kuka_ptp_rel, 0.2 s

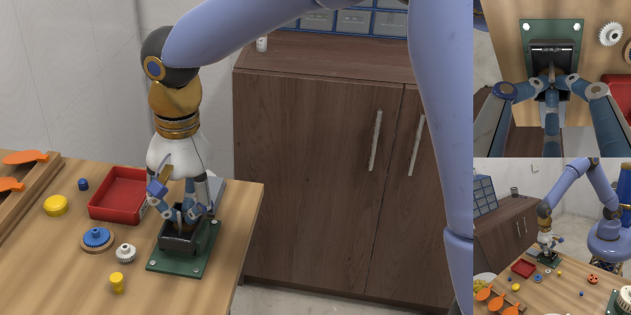R joints 50 27 33 105 -17 53 14, 468 -179 59, 0 1 -100, 92 -39 0, 7, tips 0 -11 146, 10 6 146, -10 6 146. Torso joints 430. Camera 188 353 600, 28 -75 -60, -94 -34 -1

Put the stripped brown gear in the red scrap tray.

PTP_REL {A1 1.69, A2 -0.99, A3 2.17, A4 -1.07, A5 0.14, A6 2.41, A7 -0.07}
GRIP(0.0)
